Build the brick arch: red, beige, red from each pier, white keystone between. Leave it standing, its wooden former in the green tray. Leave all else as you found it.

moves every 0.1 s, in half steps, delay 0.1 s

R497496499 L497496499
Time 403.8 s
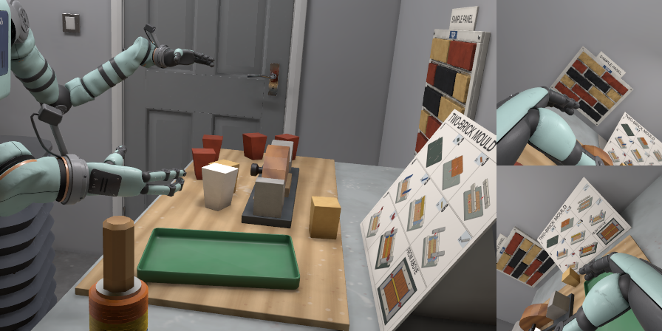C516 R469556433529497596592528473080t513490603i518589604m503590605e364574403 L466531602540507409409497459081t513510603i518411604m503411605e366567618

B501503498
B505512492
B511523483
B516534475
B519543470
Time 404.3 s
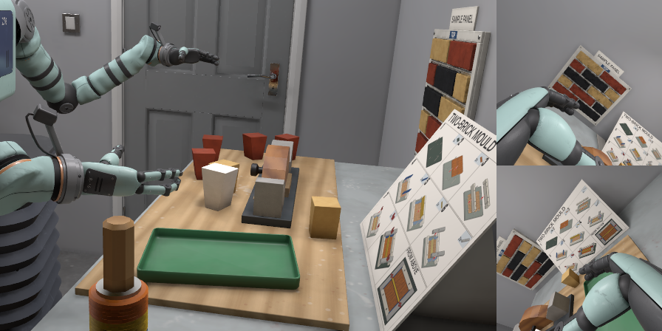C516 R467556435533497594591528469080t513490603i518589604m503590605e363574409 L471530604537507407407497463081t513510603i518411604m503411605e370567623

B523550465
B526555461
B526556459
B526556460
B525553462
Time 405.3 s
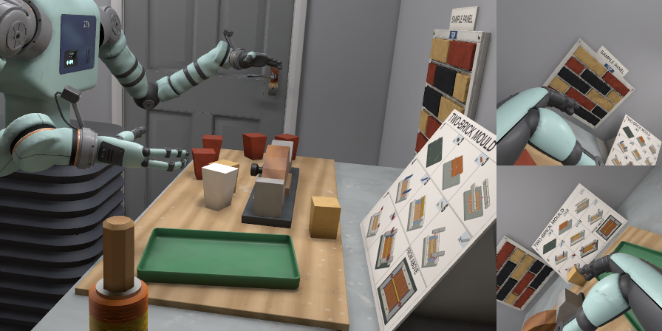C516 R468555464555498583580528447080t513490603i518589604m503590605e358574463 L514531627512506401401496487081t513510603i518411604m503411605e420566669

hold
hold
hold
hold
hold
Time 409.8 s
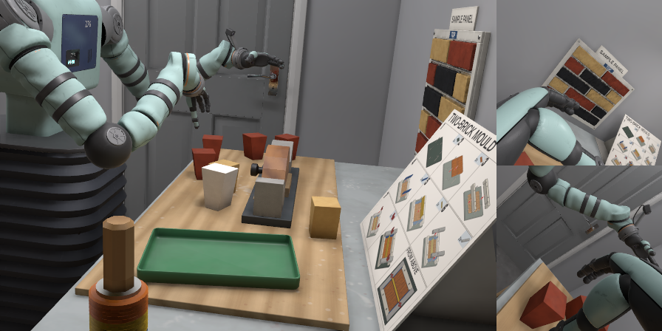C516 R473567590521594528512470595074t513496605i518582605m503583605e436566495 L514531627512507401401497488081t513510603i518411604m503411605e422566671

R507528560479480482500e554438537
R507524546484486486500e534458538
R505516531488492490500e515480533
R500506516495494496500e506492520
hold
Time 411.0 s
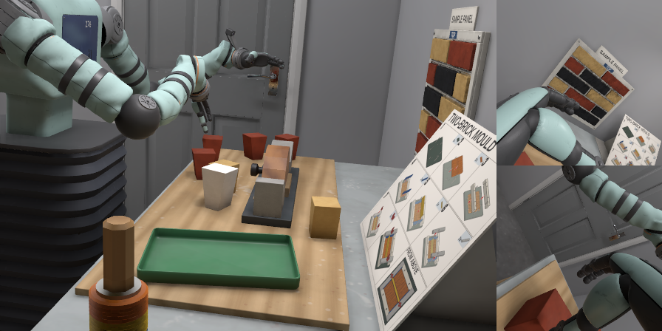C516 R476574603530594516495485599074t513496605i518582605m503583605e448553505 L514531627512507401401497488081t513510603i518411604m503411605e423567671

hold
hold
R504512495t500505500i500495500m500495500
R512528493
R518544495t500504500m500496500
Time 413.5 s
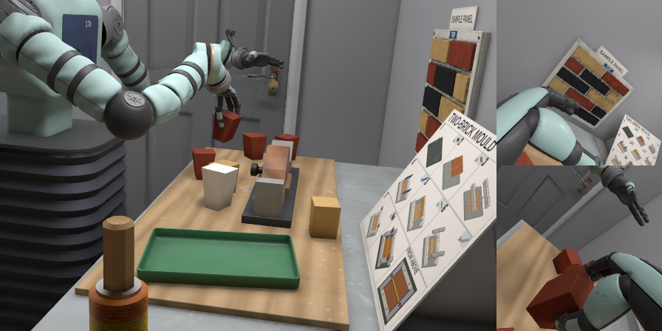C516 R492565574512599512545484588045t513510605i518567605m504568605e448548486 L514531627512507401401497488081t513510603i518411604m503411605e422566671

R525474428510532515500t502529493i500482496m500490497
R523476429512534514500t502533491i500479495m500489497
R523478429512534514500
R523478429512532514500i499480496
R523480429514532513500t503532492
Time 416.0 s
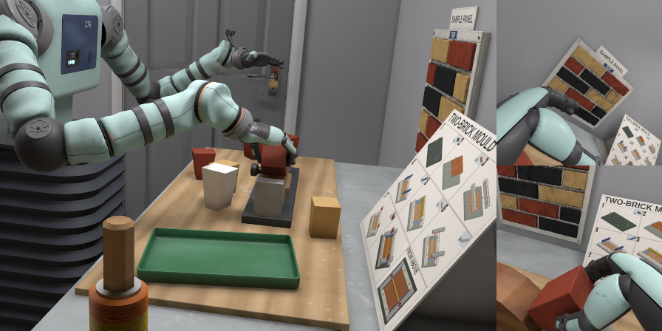C516 R519570504523580556597488478045t512510605i518567605m504568605e420557456 L514531626512507401401497488081t513510603i518411604m503411605e422567671

R498508501504502503500 L496504497509504495500t500495501i500505501m500505500
R496522502507502505500t502520497i499488498m500493499 L495510496517508489500t500496501m500505500
R497522504506500503500t500507500i500496500m500498500 L495516496524512485500t500497501i500502500m500501500
R497516504505500502500t499500500i500501500m500501500 L494520494527512483500t500491501i500504501m500502500
R496508502t500499500m500502500 L494520492529512482500t500498500i500501500m500502500
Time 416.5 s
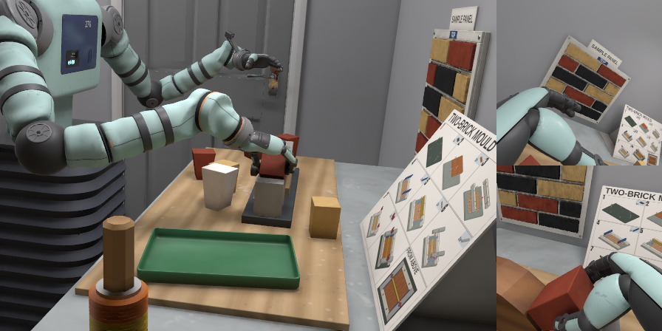C516 R519574505521578559597491477046t512508605i517567606m504568605e420559457 L514535626506520402400507495077t513506605i518416605m503415605e424566671

Rt501499500i500502500m500502500 L494520492529514482500t500496501i500504501
Rt501498500i500502500m500502500 L492520493529514482500t500503499i500499499
Rt501495500i500506500m500505500 L494520492529514482500
Rt500493500i500508500m500508500 L494520492529514482500
Rt500496500i500506500m500505500 L494520492529514482500i500499500e511500494
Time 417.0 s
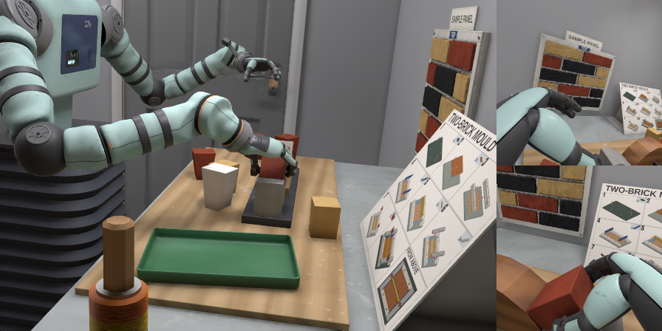C516 R519575505521578560597491477056t513504605i518573606m503573605e419559457 L512542624500546411403523512073t513503605i518418605m503417605e426564671

Ri500502500 L493520490529514482500
L493520490529512482500
R497496499 L493520490529512482500
L493522490529514482500
L493522490529514482500
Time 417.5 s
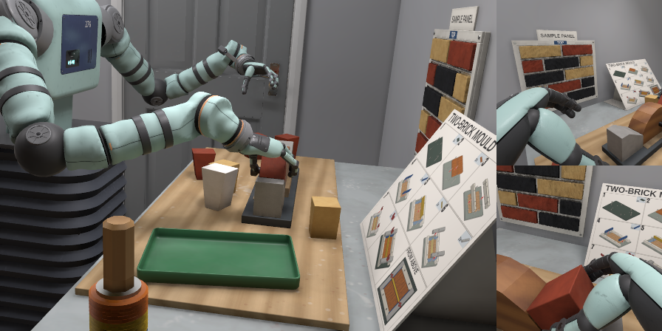C516 R519575505521578560597491477062t513502605i518577606m503576605e419559457 L511550622500569427411533531074t513504604i518417605m503417605e428564671

L493520490529514482500
L493520490529514482500
L493522490529514482500
L491522491529514482500e502508490
L491522491528512480500
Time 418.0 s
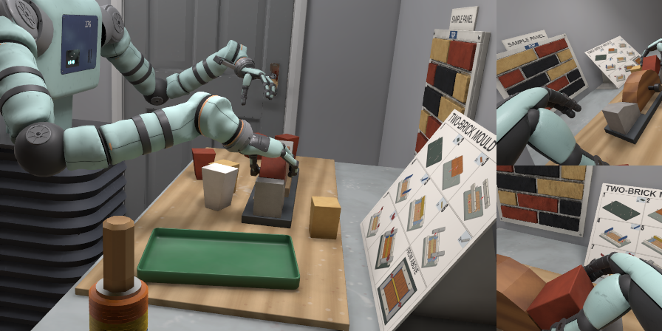C516 R519575505521578560597492477062t513502605i518577606m503576605e419559457 L510557620505586449422535552074t513504604i518417605m503417605e429563671

L493522490528512480500
L492524489529514482500
L490524490529514482500
L491524491529514482500
L493522490531514481500
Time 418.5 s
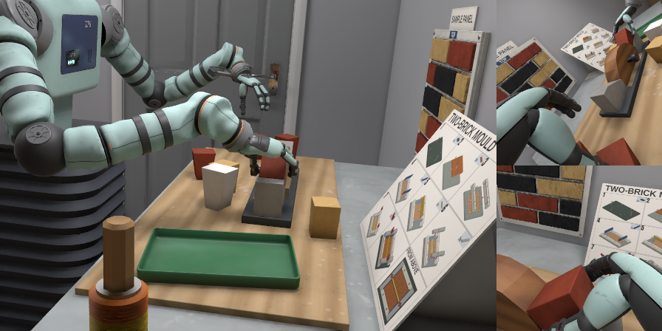C516 R519575505521578560597492477062t513502605i518577606m503576605e419559457 L508565618516595473436531571074t513504604i518417605m503417605e428566669

L493522490529512482500
L490524490529512482500
L490524490529514482500e495514487
L491520491524512485500
L493516495518508488500
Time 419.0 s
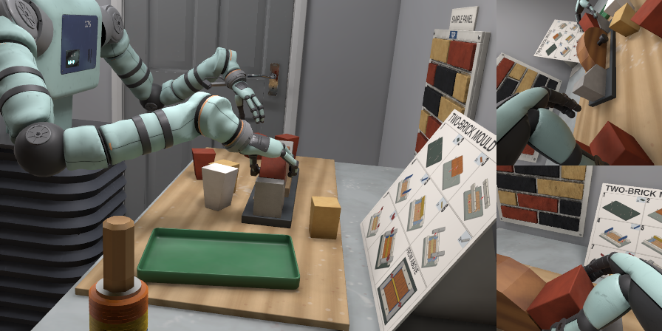C516 R519575505521578560597492477062t513502605i518577606m503576605e419559457 L507572616530595497451519585074t513504604i518417605m503417605e426568667

L496508497512504493500
L497500499504502498500
hold
hold
hold
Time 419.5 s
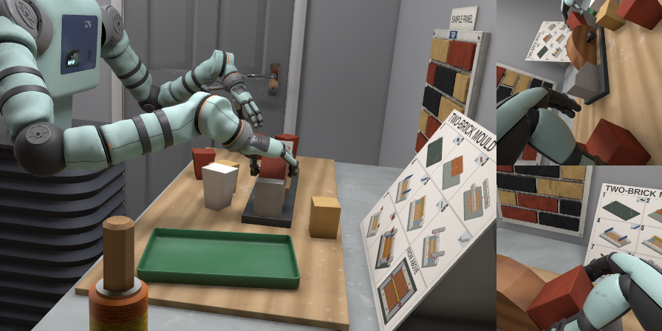C516 R519575505521578560597492477062t513502605i518577606m503576605e419559457 L507574616534594502454515587074t513504604i518417605m503417605e425569666

hold
L497494499
hold
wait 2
L501512502t500495500i500505500m500505500
L506530503
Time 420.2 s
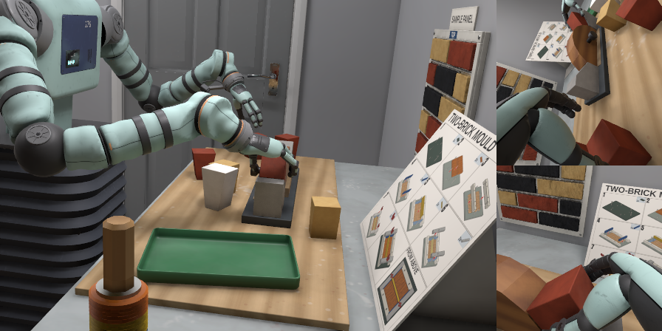C516 R519575505521578560597492477062t513502605i518577606m503576605e419559457 L507574616534594502454515587074t513504604i518417605m503417605e426569666

L511544508t500498500i500502500m500501500
L514550509t500491501i500505501m500503500e488520477
L510542506t500497500i500502500
L506528503t500493500i500507500m500508500
L501514502t500491499i500509499m500512500
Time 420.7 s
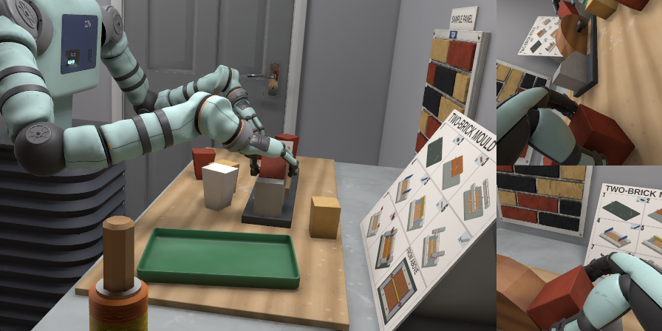C516 R519575505521578560597492477062t513502605i518577606m503576605e419559457 L510586618534594502454515587059t513495605i518424606m504423605e423573662

Lt499490500i500510500m500512500
Lt500492500i500504500m500502500
L498496501t501479497i500511499m500504499
Lt503466491i499520496m500509497
Lt503466490i499522496m500511497
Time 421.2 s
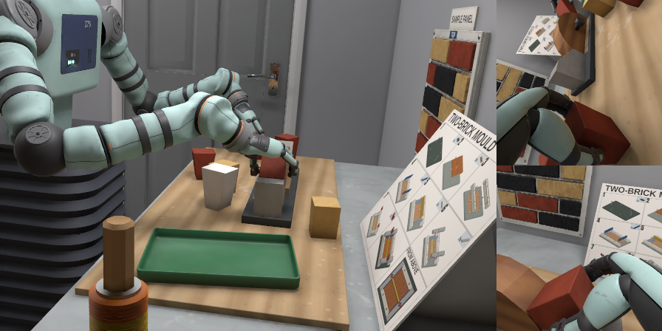C516 R519575505521578560597492477062t513502605i518577606m503576605e419559457 L510588618534594502454515587045t513489605i518431606m504430605e422574662

R497490495t500494500i500506500m500506500 L498486501t503464488i499526494m500516496
R495476487 L498470501
R499458473497500499500 L502448492497496504500t503465489i500525494m500515497
R506444456493500499500 L507422478494490510500t502468490i500522495m501513497e549474503
R522452443484498500500 L513418468491482514500t502471492i500519496m501511498
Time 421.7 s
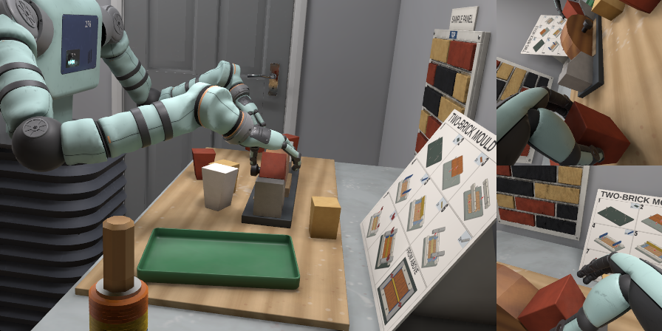C516 R519569500521578558597491477074t512496605i518583606m503582605e419556455 L511580617532595502451515586044t513489605i517432605m503432605e425571663

R544478438473496496500 L517430459487478518500t501475494i500515497m500509498
R559502444467496493500 L520440453484476520500t501478496i500513499m500508499
R561518454464496492500 L520446453481474519500t501480496i500512499m500507499
R560524459466496491500 L519454454481474519500t500481497i500511499
R555526464468494490500 L517460455480474518500i500512498
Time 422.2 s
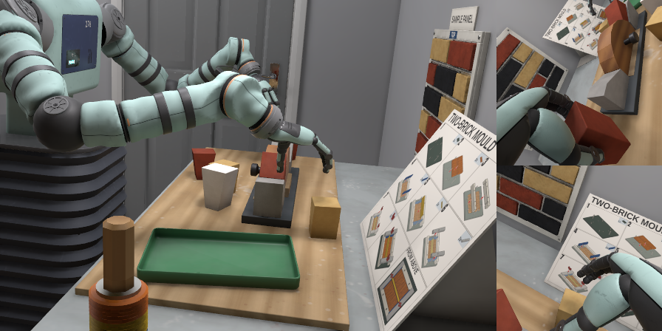C516 R533568485523590536597481485074t512496605i518583606m503582605e428547455 L516564605515599493431515571045t513489605i518432606m503431605e441563660

R547522468473496492500 L515470456479474516500t501475494i499516497m500509498
R532514479478498493500 L514478454479474516500t502471493i499518497m500510498e526500459
R517508489486498496500 L514486454478474514500t503468491i499519496m500511497
L514494454477474512500t503467491i500520496
R500498500499500498500 L513502457475474513500
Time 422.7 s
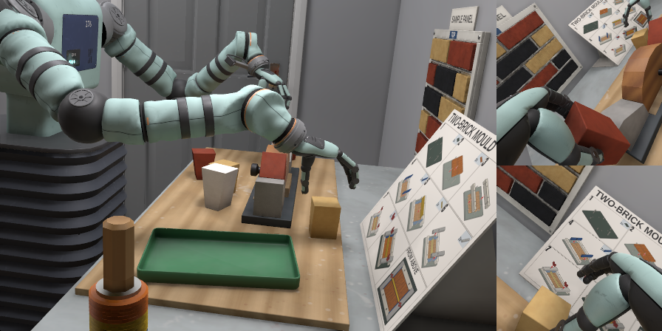C516 R543574478527594520596474493074t512496605i518583606m503582605e436544461 L521559592503597476414515548044t513489605i517432605m503432605e450561651

L511508458474474511500t503469492
L513514457475474509500t503471493i499518497m500510498
L511518456475476509500t502473493i499516497m500509498
L511522456474474507500t502475495i499515498
L511526456474474507500t502476495i500514498m501508499
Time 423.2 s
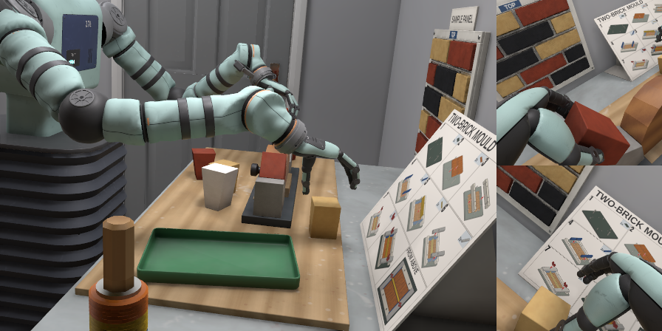C516 R544574478527594520596474493074t512496605i518583606m503582605e436545461 L525563578502589454403514522045t513489605i517432605m503432605e449566640

L507526462478478505500
L504520473483482502500t502477495
L502510483488488499500t502476495
Lt502475495i500515498m500509498
Lt502474494i500516497
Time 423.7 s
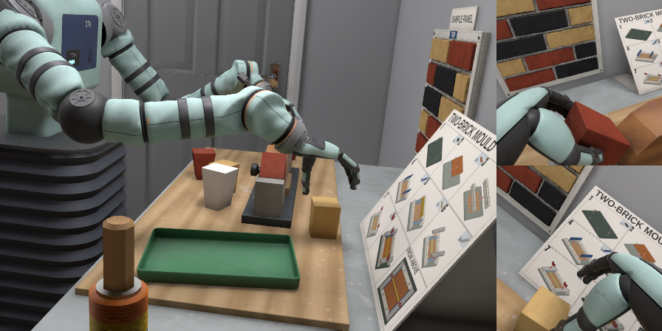C516 R544574478527594520596474493074t512496605i518583606m503582605e436545461 L528569570508580441401512504045t513489605i518432605m504432605e445572631

hold
Lt503474494
hold
hold
R496494505
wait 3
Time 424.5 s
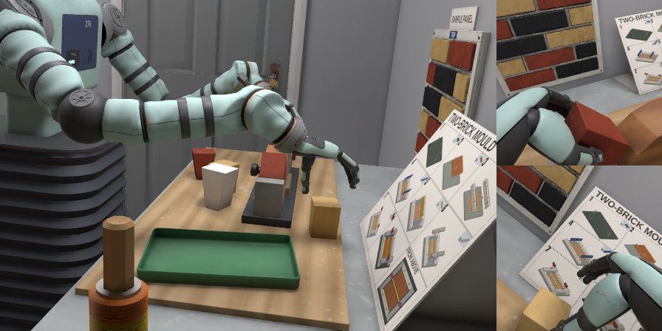C516 R544574478527594520596474493074t512496605i518583606m503582605e436545461 L528569570508580441401513504045t512489605i518432605m503432605e444572631

R497512504t500504500i500496500m500495500 L495508498496502502500
R498530508 L495520496494502506500t503480497i499512499m500507499
R497544511i500496500 L497522495496502505500t501493500i500504500m500502500
R498550513499500498500t500505500i500495500m500496500 L495516496t500501500i500499500m500499500
R497544511t500510500i500490500m500491500 L496506497498500501500t500501500
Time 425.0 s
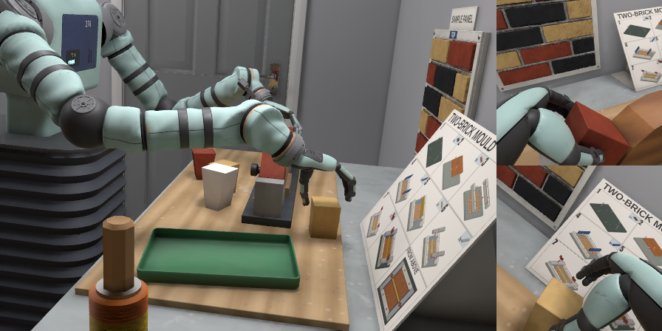C516 R544582479527594520596474493065t513500605i518578606m503578605e436547463 L527574569505579438401510505046t512491605i518432606m503431605e443573631

R496530509t500510500i500489500m500488500 Lt500501500i500498500m500498500
R497512506t500510500i500490500m500490500 Lt500501500i500498500m500497500
R497502504t500501500i500501500m500500499 L497498504t500506500i500495500m500494500
Rt501511499i500493499m500497499 Lt501507500i500493500m500493500
Rt502526496i500483497m500492498 L498498501i500495500m500496500
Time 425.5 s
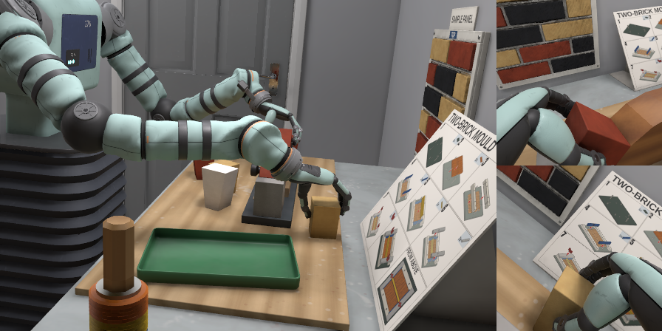C516 R544587481528594519596473493050t513508605i518570606m503570605e436550465 L527574569505578438401510505056t512495605i518427605m503426605e443573631

Rt502535491i499476495m500487497 Lt500502500
Rt502533491m500487497
R496490502t502535490i499473494m500484497 L498488505t500505500i500494500m500494500
R496472500 L500474513
R495442503502500499500t502536489i500474494m501485497 L498454510504506498500
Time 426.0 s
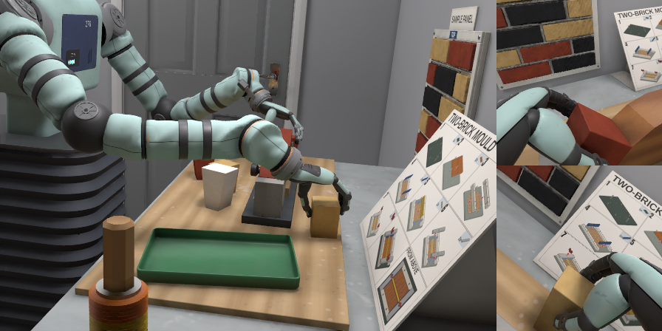C516 R544587481528594519596473493045t513509605i517567605m503567605e436550465 L527573569505578438401510505069t512502605i518420606m503420606e443573631

R491412509506500499500t502534491i500478495m501488498 L490434494510514497500
R483396518512502501500t501531493i500482496m501490498 L481434469516522496500e543468486
R471392531520504499500t501527494i500484497m501491498 L472452443520528494500
R463402542526504498500t501524495i500486497m500492498 L456476430520530491500
R456410553533506498500t501523496i500487498 L437494429519530490500
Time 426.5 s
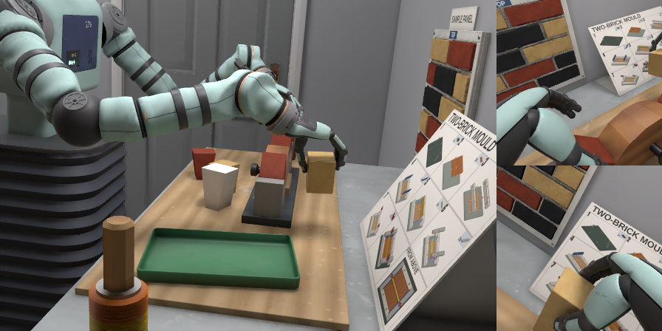C516 R539563486529591529596474488046t512508605i517566605m504567605e434546459 L523560561498586448404512524074t513504605i518418605m503418605e451567629

R451424560538506498500t502522497i500488498m500493499 L422510435518530491500
R447442562538506498500t502526495i500486497m500492498 L413524442516528492500
R445460563539506497500t503528494i500485497 L415534450513524491500
R446480565538506495500t503530494i500483497m501491498 L422538455510520493500e478518498
R451510560534506496500t503532493i499482497m501490498 L441540466506514494500e490508510
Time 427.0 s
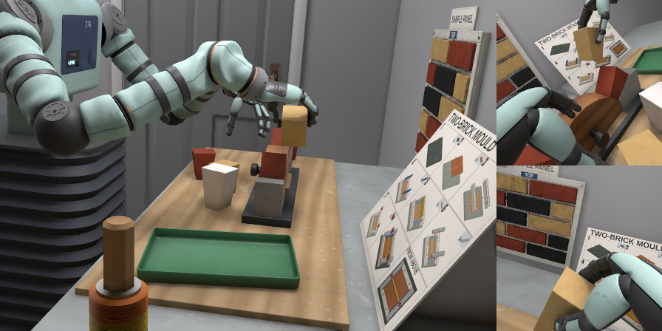C516 R526548503534576556594478473046t512508605i518566605m503567605e428549456 L501567545495593464414515549074t513504605i518418605m503418605e449569624

R461542550528504497500t504533492i499481496m500489498 L467536481504508498500
R476556536518502500500 L486526494
R488548520509500500500t504532493 L495510498
R495530507
R496510502t504530494i500483497m501490498
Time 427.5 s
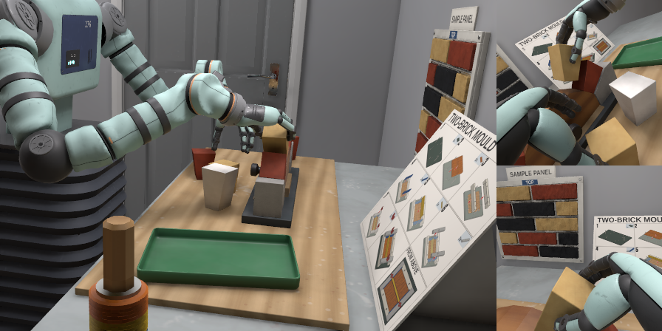C516 R519559513537564568593482467045t511508605i517566605m503567605e419563462 L495574541495594466417515554074t513504605i518418605m503418605e446572625

Rt504528494i500484497m501491498
Rt504526495i500485497
Ri499486497m500492498
R498500501t503527495 L498506501t500496500i500504500m500505500
R501508502502498504500i500485497 L495520496
R501514502505496504500t503528494i500484497m500491498 L491534491499500498500i500504500
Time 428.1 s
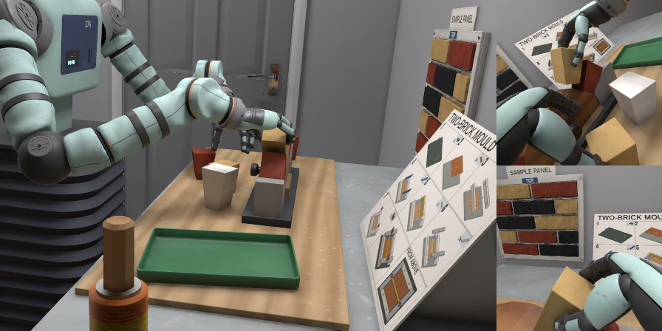C516 R519561512537564568593482467046t512508605i517566605m503567605e418564462 L495575541495594466417514554072t513503605i518419606m503419605e446572625

R502516499505496504500t503529494 L487548489i500501500m500501500
R500516500t501515498i500492499m500495499 L487548489t500489501i500507501m500504500
R498510501t500499500i499500500m501500500 L489536492t500497500i500504500m500505500
Ri500501500m500501500 L494520497t500493500i500508500m500509500
R498498501t501499500i500502500m500502500 Lt500494499i500508499m500511500
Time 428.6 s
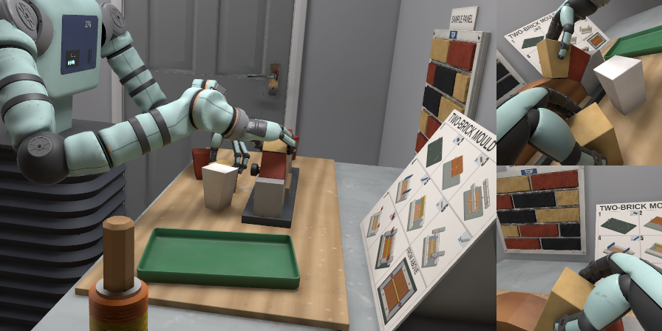C516 R520566512533563570594486469048t512507604i517567605m503567605e418564462 L493586537495594466417515554056t513494605i518426606m503425605e440576625

R498498501t501499500i500502500m500502500 Lt500492499i500509499m500505499
Rt501498500i500503500m500503500 Lt500500499i500501500m500501500
Rt500494500i500508500m500508500 Lt501486499i500509499m500505499
Rt500496500 Lt502472495i500518497m500510498
Rt500498500 Lt503465491i499522495m500512497
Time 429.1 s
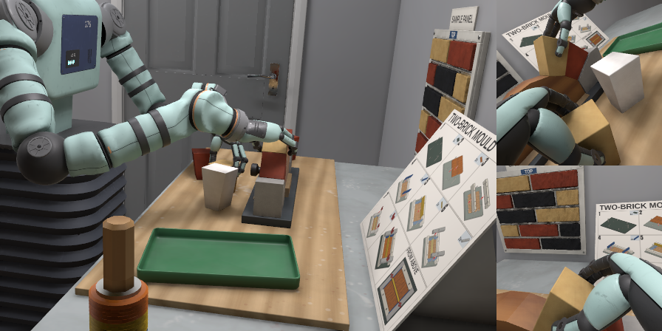C516 R520566512533563570594486469056t512503605i517572605m503572605e418564462 L493588537495594466417515554047t513491604i518432605m503431605e440576625

Ri500503500m500503500 Lt502467491
R496486497t500495500i500507500m500506500 L498484501t502464489i499526493m501516496
R496472488500498500500 L499466503t502465489
R492456481494494501500 L500444513495494503500t502467490i500524494
R487446480485488501500 L501424527489488508500t502469492i500521496m500513497
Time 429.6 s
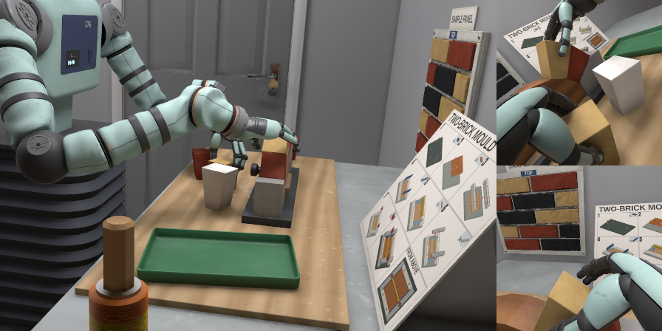C516 R520564511532563570594486469072t512497605i517582605m503581605e418563460 L493585537495594466417515554044t513490605i517433605m503433605e441575624

R484450488478480501500 L503424539482484512500t502473494i500517497m500511498
R485462497473478501500 L507438546475480513500t502476496i500514498m500509498
R484472504472476499500e518462483 L515452549474476514500t502480497i500512498m500508498
R485476506472476499500e517468489 L525460548474476514500t502482498i500511499
R485480506474476498500 L542462545474478511500m500507499
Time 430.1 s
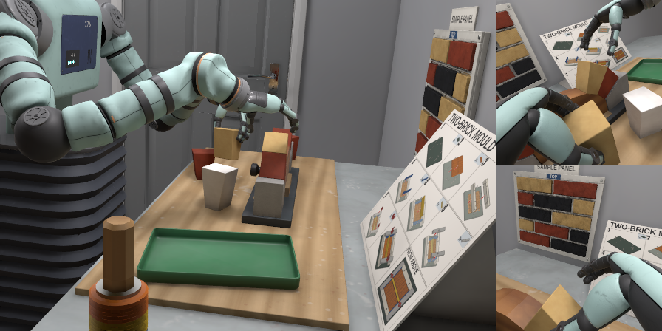C516 R516553508521577560598482490074t512495604i517583605m503582605e422551452 L495568547492585448408514536045t512491605i518434605m503433605e440576628

R484482508473476496500 L557462542473478510500t502478497i500512498m501508499
R484482508472476494500 L573464540471476509500t503471494i499516497m501510498
R484480508474476494500 L585466536472476508500t503468492i499518496m500511497
R483480507473476492500 L586474534473478505500m500511497
R483480507475476491500 L582482531475480504500t503470493
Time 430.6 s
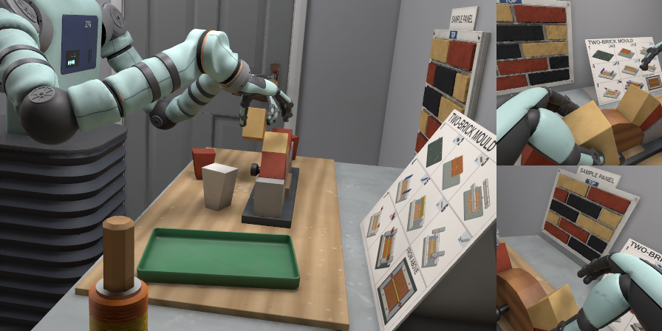C516 R512549509513590542596478517074t512495604i517583605m503582605e426542450 L513558557498568427401510512044t512491605i517434606m503434605e443574630

R483482507475476491500 L556500520483486502500t503472494i500517496
R481482508476478488500 L524520507493492499500t503473495i500516497m501510498
R481482508477478487500 L504520503t502476495i500514497m501509498
R481482508477476487500 L496508500t502478496i500513498m500508498
R481482508476476485500 Lt502479497i500512498
